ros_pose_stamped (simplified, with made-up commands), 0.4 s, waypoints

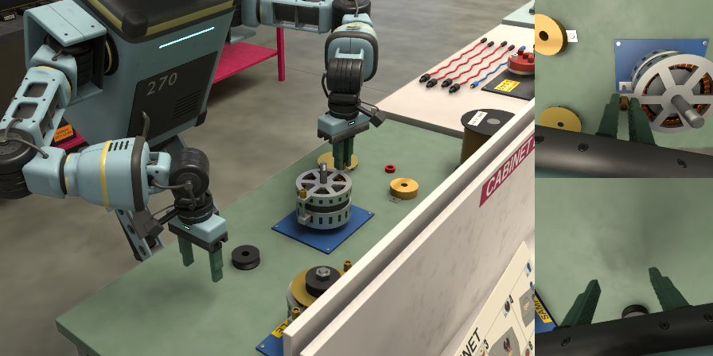R 496 -318 62, 0 0 -100, -100 -1 0, 68. L 542 84 123, -1 0 -100, -23 -97 0, 14. Base. Camera 1195 -890 784, -58 64 -51, 76 65 -5
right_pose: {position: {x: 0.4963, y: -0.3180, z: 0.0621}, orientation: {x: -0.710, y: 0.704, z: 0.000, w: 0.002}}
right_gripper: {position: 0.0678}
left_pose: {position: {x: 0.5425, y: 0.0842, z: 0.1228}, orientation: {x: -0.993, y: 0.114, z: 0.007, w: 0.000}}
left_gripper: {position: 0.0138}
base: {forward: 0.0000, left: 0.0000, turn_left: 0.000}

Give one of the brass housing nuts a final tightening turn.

right_pose: {position: {x: 0.4963, y: -0.3180, z: 0.0624}, orientation: {x: -0.710, y: 0.704, z: 0.000, w: 0.002}}
left_pose: {position: {x: 0.5422, y: 0.0842, z: 0.1237}, orientation: {x: -0.987, y: 0.163, z: 0.005, w: -0.001}}
left_gripper: {position: 0.0004}
base: {forward: 0.0000, left: 0.0002, turn_left: 0.000}
